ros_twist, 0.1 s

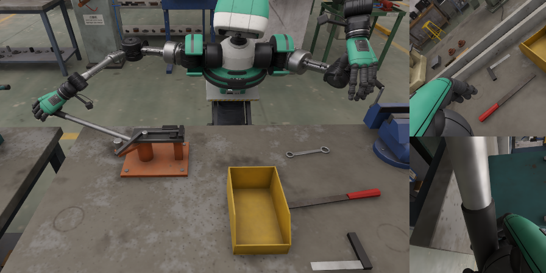R 330 -843 55, -29 -65 -70, 89 -45 5, 27, tips 16 23 125, 21 65 125, 4 65 125, -12 65 122, -28 67 109. L 570 267 324, 0 0 -100, -100 0 0, 96, tips 15 12 123, 21 -106 124, 4 -106 125, -13 -107 122, -28 -104 102. Camera 1270 -167 707, -77 1 -64, 1 100 0

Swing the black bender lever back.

right_twist: {linear: {x: 0.080, y: -0.030, z: 0.002}, angular: {x: -0.06, y: -0.07, z: 0.19}}
right_gripper: {position: 0.015}
right_thumb: {thumb_x: -0.001, thumb_y: 0.013, thumb_z: 0.001}
right_index: {index_x: 0.000, index_y: 0.000, index_z: 0.000}
right_middle: {middle_x: 0.000, middle_y: 0.000, middle_z: 0.000}
right_ring: {ring_x: 0.000, ring_y: 0.000, ring_z: 0.000}
right_little: {little_x: 0.000, little_y: 0.000, little_z: 0.000}
left_twist: {linear: {x: -0.002, y: 0.006, z: 0.000}, angular: {x: 0.00, y: 0.00, z: 0.01}}
left_gripper: {position: 0.096}
left_thumb: {thumb_x: 0.000, thumb_y: 0.000, thumb_z: 0.000}
left_index: {index_x: 0.000, index_y: 0.000, index_z: 0.000}
left_middle: {middle_x: 0.000, middle_y: 0.000, middle_z: 0.000}
left_ring: {ring_x: 0.000, ring_y: 0.000, ring_z: 0.000}
left_little: {little_x: 0.000, little_y: 0.000, little_z: 0.000}
